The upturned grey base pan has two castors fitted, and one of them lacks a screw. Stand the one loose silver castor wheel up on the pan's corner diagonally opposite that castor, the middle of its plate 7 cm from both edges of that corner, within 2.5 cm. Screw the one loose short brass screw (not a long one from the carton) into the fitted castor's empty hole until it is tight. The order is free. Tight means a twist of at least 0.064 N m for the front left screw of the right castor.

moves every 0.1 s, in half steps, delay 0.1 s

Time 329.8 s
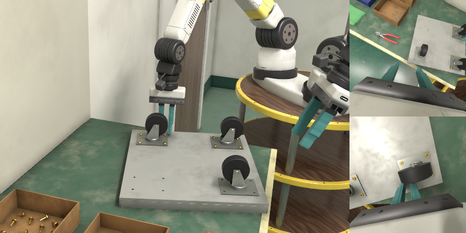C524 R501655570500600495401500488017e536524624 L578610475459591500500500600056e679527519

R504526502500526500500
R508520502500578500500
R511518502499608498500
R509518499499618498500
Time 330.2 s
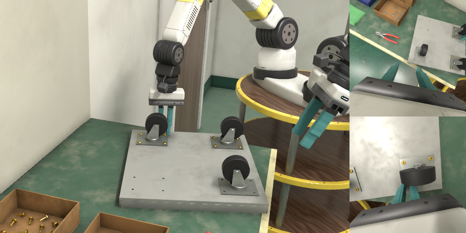C524 R501657570499600495400499503011e538524620 L578610475459591500500500600056e679527519

R508516497499616498500
R505502497498596501500
R503488498499564503500
R498486501498492501500
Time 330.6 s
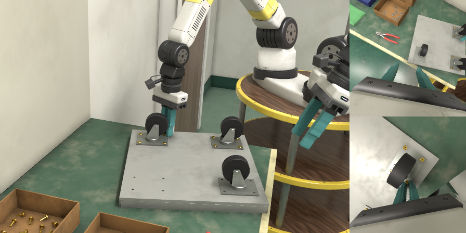C524 R503657569496600497437500577011e548521610 L578611475459591500500500600056e679527519

R495486506498420501500
R492486506498388501500e464504547
R491486504498384501500
R491486501498382501500
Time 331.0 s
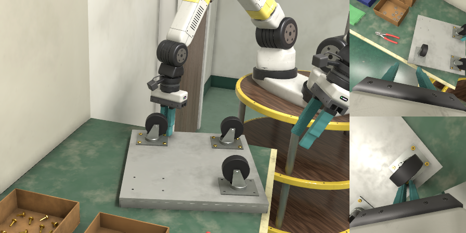C524 R502656570499600496405501531011e540522618 L578610475459591500500500600056e680526519

R493490500497394502500
R497502499497456502500
R504516499498526501500
R507518500500578500500
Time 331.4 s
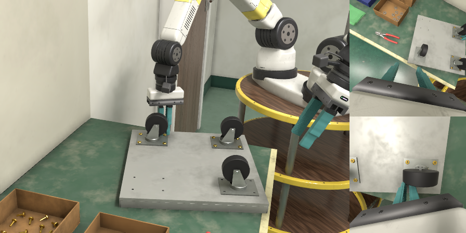C524 R500656570501600495402500481011e537524622 L578610475459591500500500600056e680527519

R510518500499608498500
R509518499499620498500
R509516499498618501500
R506502498498598501500
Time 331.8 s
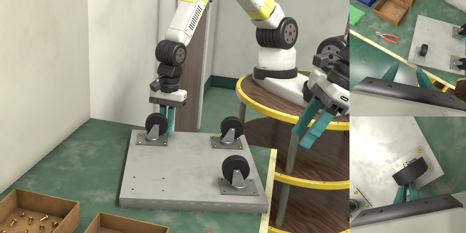C524 R502657569498600496416500554011e545522612 L578610475459591500500500600056e679527519

R504490499498564501500
R499486503498492501500
R496486505498422501500
R493486507498390501500
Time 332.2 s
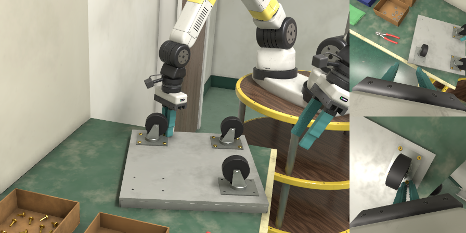C524 R502656569497600496427500568011e545521613 L578610475459591500500500600056e679526519

R492488506498384501500
R492488503498382501500
R493490500498394501500
R498504501498456501500
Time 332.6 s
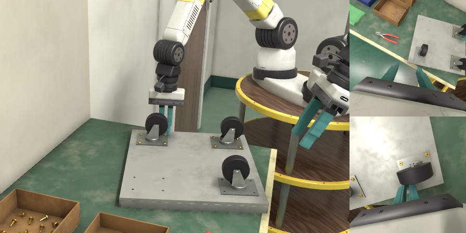C524 R501656570501600495401501488011e536525623 L578610475459591500500500600056e680526519

R503516501498526501500
R508520502498578501500
R510520500500608500500
R510518500499620498500
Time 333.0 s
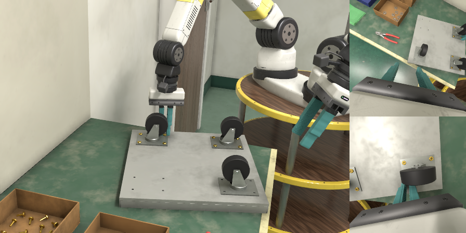C524 R501657570499600495401500513011e540523618 L578610475459591500500500600056e679527519

R509516499498618501500e543500439
R506504498498598501500e542496449
R504490499500564500500
R501486504499492498500
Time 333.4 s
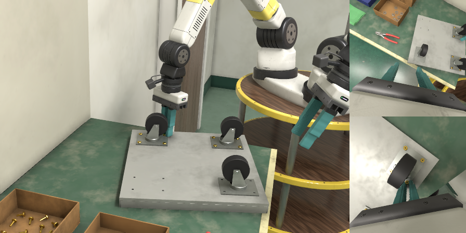C524 R503657569496600497436500577011e549521608 L578611475459591500500500600056e679527519

R497486507497424499500
R493488507498390501500
R492488506499382503500
R492488503498382501500
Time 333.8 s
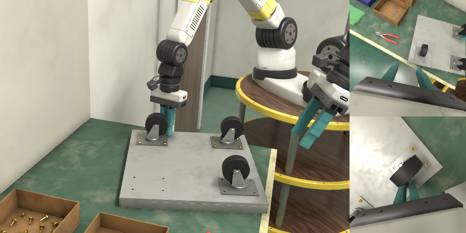C524 R502656570499600496405500531011e541522618 L578610475459591500500500600056e680526520

R494492502498396501500
R498504501498458501500
R504518502498526501500
R507520503498578501500
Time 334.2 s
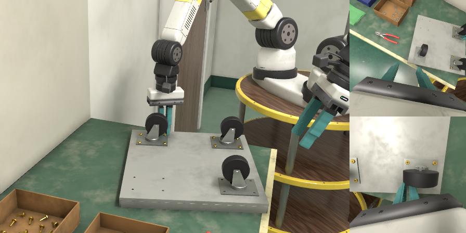C524 R500656570501600495402500481011e537524621 L578610475459591500500500600056e680526519

R509520503499608498500
R510518500499620498500
R509516499500618500500
R507504500500598500500
